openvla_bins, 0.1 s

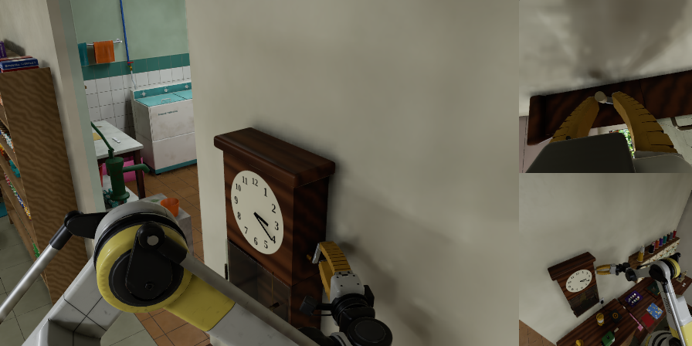R 141 174 968, -13 -42 90, 2 91 42, 28. Camera 2102, -1 -91 -41

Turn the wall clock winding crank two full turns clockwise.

128 128 128 128 128 128 53
